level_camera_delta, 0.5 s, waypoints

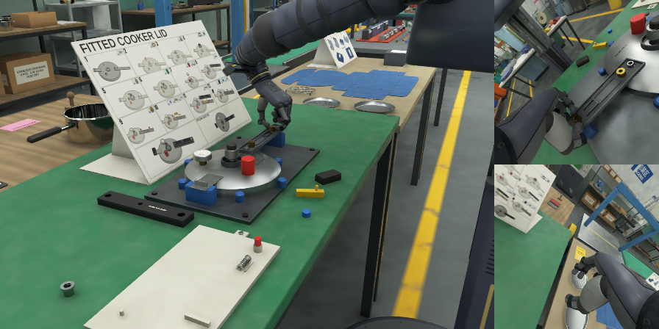R 375 145 1500, 0 100 0, -82 0 58, 40, tips 15 19 124, 24 75 125, 6 74 125, -10 40 66, -21 39 60. L 68 403 1177, -1 100 0, -76 0 65, 10, tips 18 -29 107, 18 -65 108, 7 -44 74, -10 -40 66, -21 -40 59. Camera 457, 0 39 92, 100 1 0

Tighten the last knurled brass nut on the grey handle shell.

R500500499500500500501t500500500r500500499l500500500 L498500501501382501500t500500501i500500500m500500500r500500500l500500500
